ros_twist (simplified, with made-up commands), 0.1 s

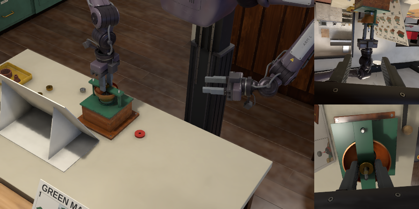R 468 -76 165, 0 0 -100, -99 -12 0, 29. L 281 243 229, 48 -87 -12, 88 48 0, 53. Base. Camera 1402 938 1200, -60 -49 -63, -65 76 3

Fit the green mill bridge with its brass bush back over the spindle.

right_twist: {linear: {x: 0.000, y: 0.000, z: 0.000}, angular: {x: 0.00, y: 0.00, z: 0.00}}
right_gripper: {position: 0.044}
left_twist: {linear: {x: 0.000, y: 0.000, z: 0.000}, angular: {x: 0.00, y: 0.00, z: 0.00}}
left_gripper: {position: 0.053}
cmd_vel: {linear: {x: 0.000, y: 0.000}, angular: {z: 0.00}}
